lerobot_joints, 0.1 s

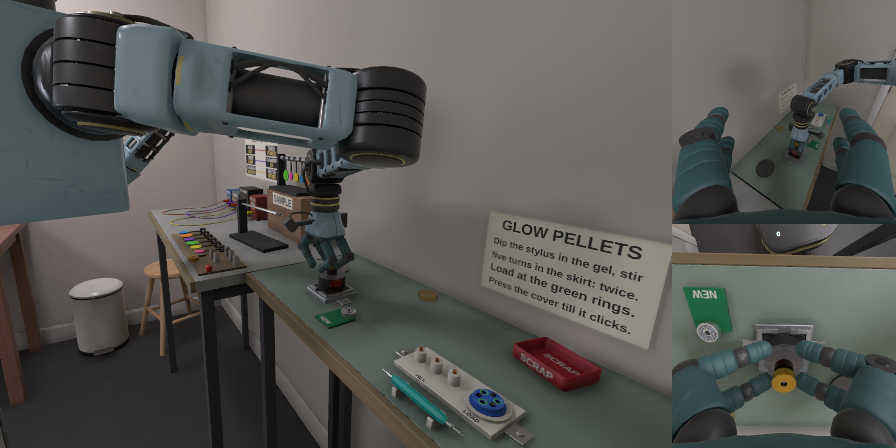R joints 82 47 -98 107 -100 78 165, 448 -174 54, 1 0 -100, 24 97 0, 20, tips 19 -18 109, 19 18 109, -19 19 109, -19 -19 109. L joints 26 37 -2 124 -76 67 -121, 443 92 381, 25 -96 -13, -97 -25 -4, 112, tips 19 66 131, 19 -66 131, -19 -66 131, -19 66 131. Torso joints 738. Base. Camera -57 -646 316, 73 64 -22, 66 -75 2
{"right_j1.pos": 81.9, "right_j2.pos": 47.4, "right_j3.pos": -98.3, "right_j4.pos": 106.5, "right_j5.pos": -99.9, "right_j6.pos": 77.7, "right_j7.pos": 164.7, "right_grip.pos": 18, "right_thumb_x.pos": 18.6, "right_thumb_y.pos": -17.9, "right_thumb_z.pos": 109.3, "right_index_x.pos": 18.6, "right_index_y.pos": 18.1, "right_index_z.pos": 109.1, "right_middle_x.pos": -18.6, "right_middle_y.pos": 18.6, "right_middle_z.pos": 109.3, "right_ring_x.pos": -18.6, "right_ring_y.pos": -18.9, "right_ring_z.pos": 109.3, "left_j1.pos": 26.4, "left_j2.pos": 37.0, "left_j3.pos": -2.3, "left_j4.pos": 123.8, "left_j5.pos": -76.2, "left_j6.pos": 66.9, "left_j7.pos": -121.5, "left_grip.pos": 100, "left_thumb_x.pos": 18.6, "left_thumb_y.pos": 66.1, "left_thumb_z.pos": 131.0, "left_index_x.pos": 18.6, "left_index_y.pos": -66.2, "left_index_z.pos": 131.0, "left_middle_x.pos": -18.6, "left_middle_y.pos": -66.2, "left_middle_z.pos": 131.0, "left_ring_x.pos": -18.6, "left_ring_y.pos": 66.2, "left_ring_z.pos": 131.0, "t1.pos": 737.7, "forward.pos": 0.0, "left.pos": 0.0, "turn_left.pos": 0.0}

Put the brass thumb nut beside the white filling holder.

{"right_j1.pos": 81.9, "right_j2.pos": 47.4, "right_j3.pos": -98.3, "right_j4.pos": 106.6, "right_j5.pos": -99.9, "right_j6.pos": 77.6, "right_j7.pos": 164.2, "right_grip.pos": 7, "right_thumb_x.pos": 18.6, "right_thumb_y.pos": -12.0, "right_thumb_z.pos": 104.7, "right_index_x.pos": 18.6, "right_index_y.pos": 9.2, "right_index_z.pos": 103.0, "right_middle_x.pos": -18.6, "right_middle_y.pos": 8.7, "right_middle_z.pos": 102.8, "right_ring_x.pos": -18.6, "right_ring_y.pos": -9.0, "right_ring_z.pos": 102.8, "left_j1.pos": 26.4, "left_j2.pos": 37.0, "left_j3.pos": -2.3, "left_j4.pos": 123.8, "left_j5.pos": -76.2, "left_j6.pos": 66.9, "left_j7.pos": -121.5, "left_grip.pos": 100, "left_thumb_x.pos": 18.6, "left_thumb_y.pos": 66.1, "left_thumb_z.pos": 131.0, "left_index_x.pos": 18.6, "left_index_y.pos": -66.2, "left_index_z.pos": 131.0, "left_middle_x.pos": -18.6, "left_middle_y.pos": -66.2, "left_middle_z.pos": 131.0, "left_ring_x.pos": -18.6, "left_ring_y.pos": 66.2, "left_ring_z.pos": 131.0, "t1.pos": 737.7, "forward.pos": 0.1, "left.pos": -0.1, "turn_left.pos": 0.0}
